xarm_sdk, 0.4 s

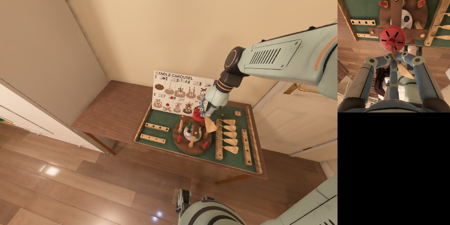R 390 143 311, -12 20 -97, -51 -86 -11, 1, tips 0 -7 146, 10 6 146, -6 3 146. Base. Camera 43 228 743, 57 15 -81, 25 -97 0
arm.set_servo_cartesian([389.9, 142.8, 311.5, -173.3, 11.9, -29.2])
arm.set_gripper_position(8)
arm.move_thumb(0.0, -6.7, 146.1)
arm.move_index(10.3, 6.4, 146.4)
arm.move_middle(-6.3, 3.2, 146.0)
base.move(0.0, 0.0, 0.0)

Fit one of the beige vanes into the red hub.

arm.set_servo_cartesian([389.9, 138.8, 304.6, -173.5, 11.8, -29.4])
arm.set_gripper_position(0)
arm.move_thumb(0.0, -0.3, 142.8)
arm.move_index(1.2, 0.3, 141.3)
arm.move_middle(1.9, -0.8, 141.6)
base.move(0.2, 0.0, 0.0)
